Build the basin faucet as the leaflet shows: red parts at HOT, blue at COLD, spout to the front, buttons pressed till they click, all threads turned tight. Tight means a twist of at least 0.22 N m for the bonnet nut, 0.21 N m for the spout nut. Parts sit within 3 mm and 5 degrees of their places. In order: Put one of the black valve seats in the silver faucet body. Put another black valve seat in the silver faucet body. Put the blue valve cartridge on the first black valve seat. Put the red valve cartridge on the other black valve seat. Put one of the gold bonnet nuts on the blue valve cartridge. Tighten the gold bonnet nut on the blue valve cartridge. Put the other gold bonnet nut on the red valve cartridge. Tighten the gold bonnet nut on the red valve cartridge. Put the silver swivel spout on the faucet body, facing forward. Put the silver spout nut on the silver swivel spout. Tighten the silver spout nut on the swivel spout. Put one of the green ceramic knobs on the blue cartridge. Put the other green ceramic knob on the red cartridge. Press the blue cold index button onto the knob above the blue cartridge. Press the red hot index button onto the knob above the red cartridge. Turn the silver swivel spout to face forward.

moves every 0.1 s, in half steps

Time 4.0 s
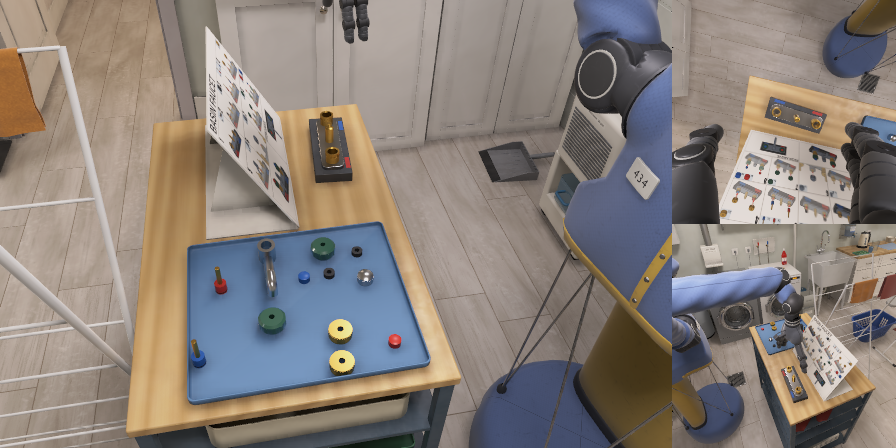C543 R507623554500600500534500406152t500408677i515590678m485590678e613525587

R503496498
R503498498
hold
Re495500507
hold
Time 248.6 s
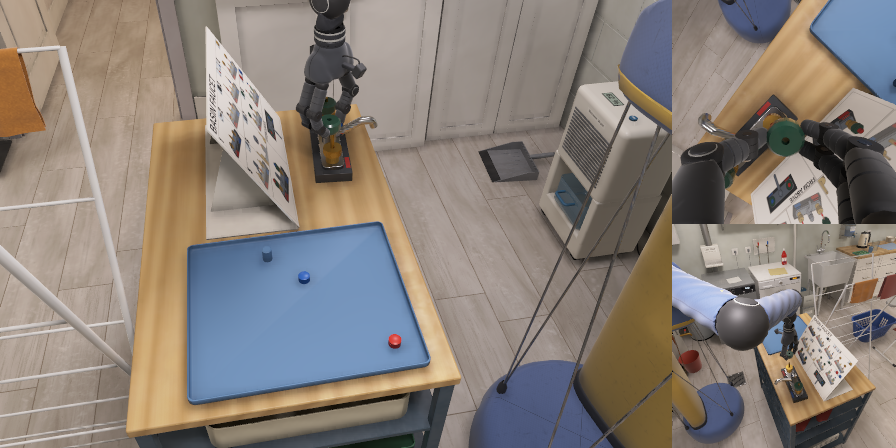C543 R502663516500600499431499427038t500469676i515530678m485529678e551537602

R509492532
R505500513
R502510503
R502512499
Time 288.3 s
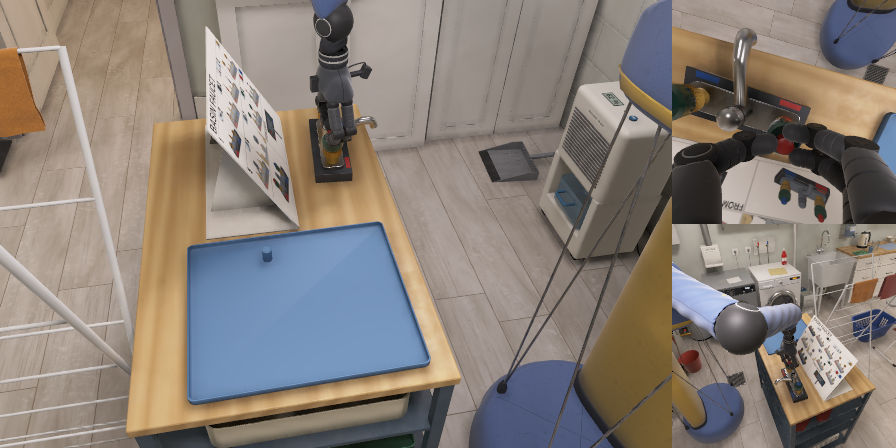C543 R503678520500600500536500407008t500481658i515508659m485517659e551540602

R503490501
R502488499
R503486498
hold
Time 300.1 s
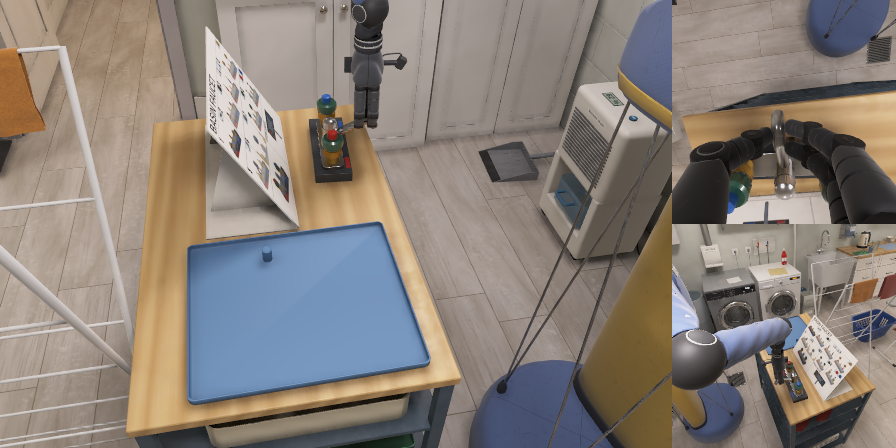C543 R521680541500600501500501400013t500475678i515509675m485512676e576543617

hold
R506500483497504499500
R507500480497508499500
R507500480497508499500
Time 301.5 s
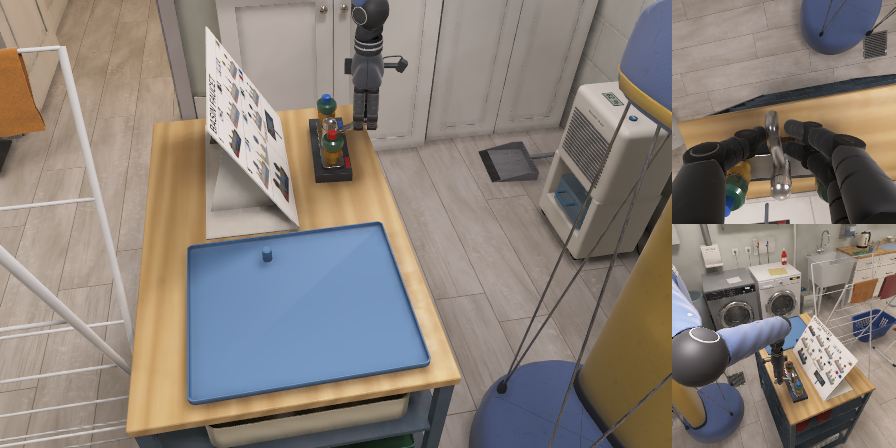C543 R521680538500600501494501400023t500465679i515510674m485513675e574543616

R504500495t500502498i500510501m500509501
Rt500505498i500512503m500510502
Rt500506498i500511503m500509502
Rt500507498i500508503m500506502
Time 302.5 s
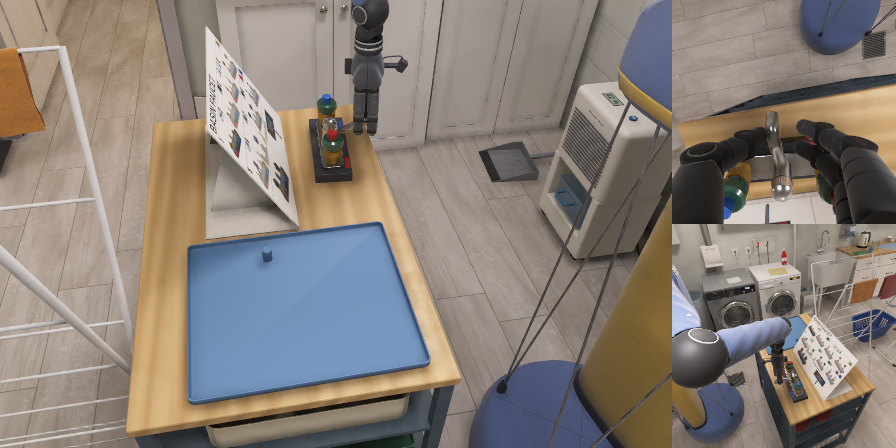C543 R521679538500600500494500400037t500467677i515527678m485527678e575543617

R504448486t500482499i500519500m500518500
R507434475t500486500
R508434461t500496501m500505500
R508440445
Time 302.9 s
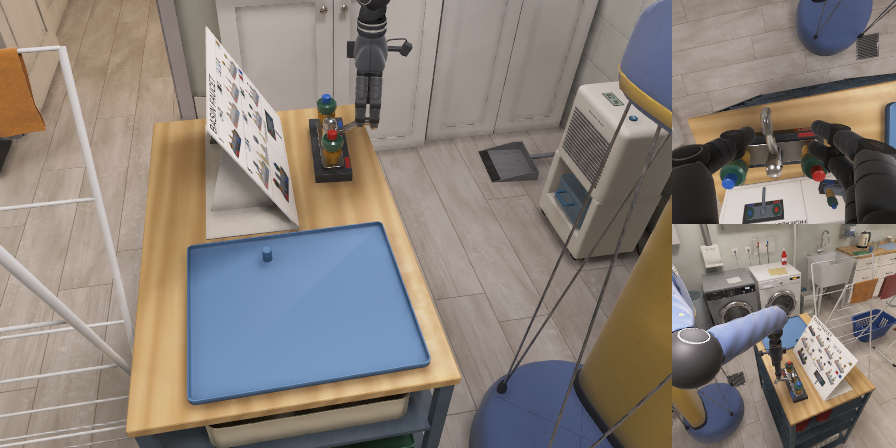C543 R522667533500600500494500400071t500451676i515545678m485544678e576542617

R509446435
R512450431t500501500e453488478
R513452433e453484478
R512452436e455486473
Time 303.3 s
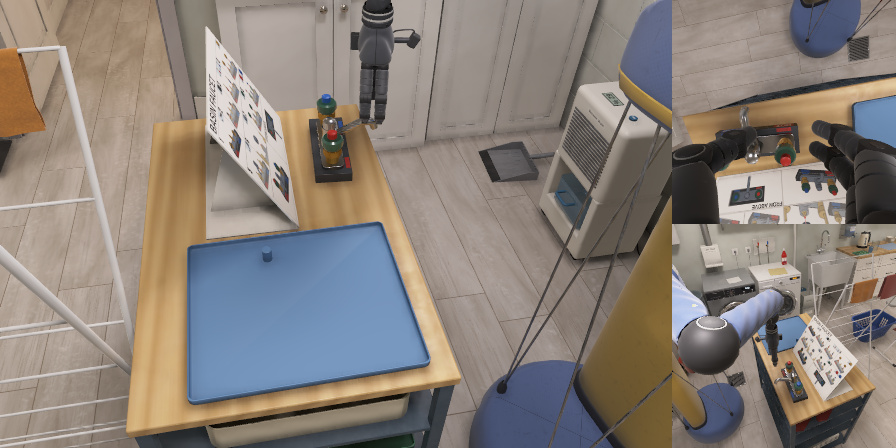C543 R524656519500600500494500400070t500453677i515545678m485545678e566539612

R511460446e463490479
R510472460e475492484
R508484477e489494493
R504492491
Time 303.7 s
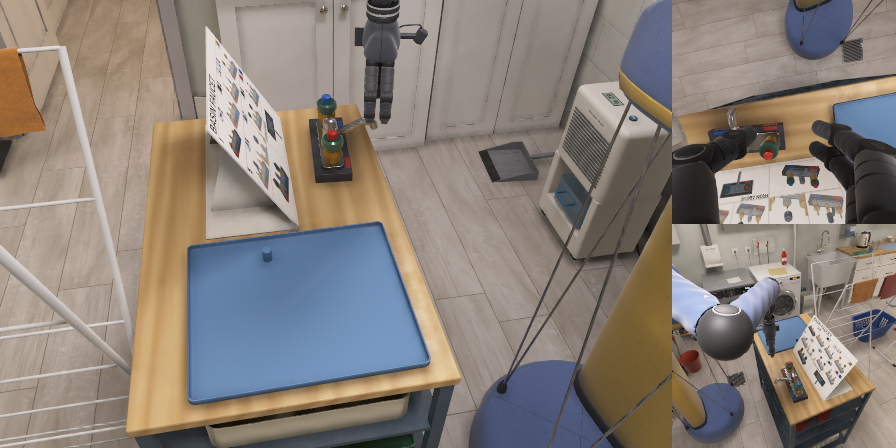C543 R525650510500600500494500400070t500453677i515546678m485545678e559537607

hold
hold
hold
hold
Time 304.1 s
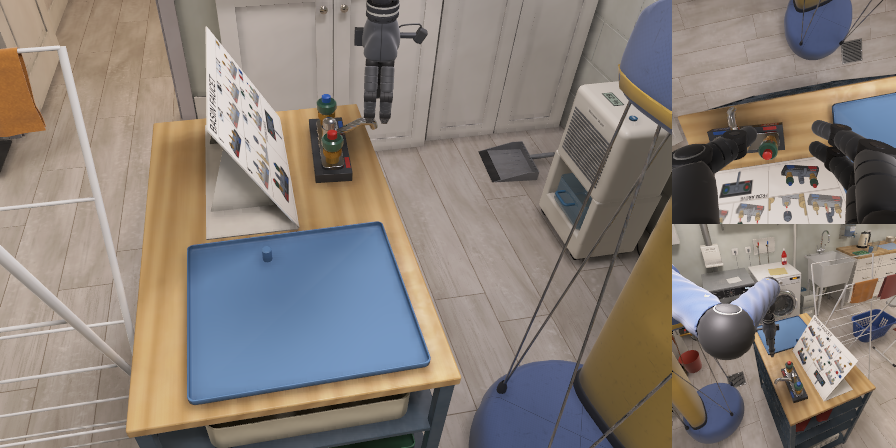C543 R525650510500600500494500400070t500453677i515546678m485545678e558537607

hold
hold
hold
hold
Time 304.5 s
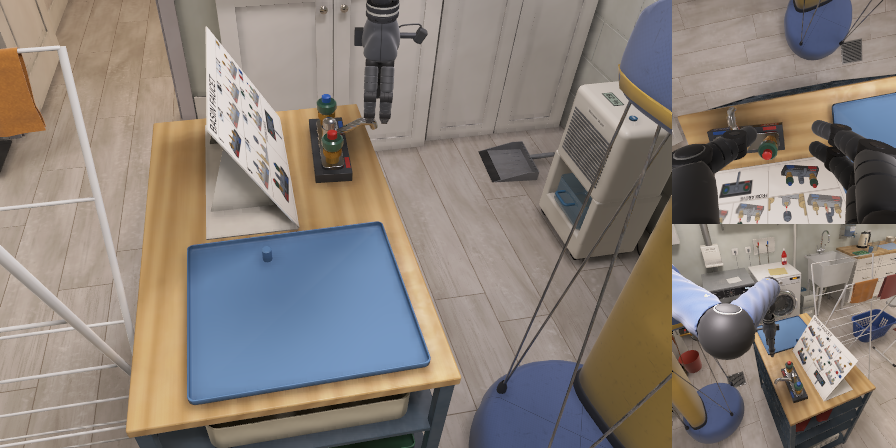C543 R525650510500600500494500400070t500453677i515546678m485545678e558537607

done
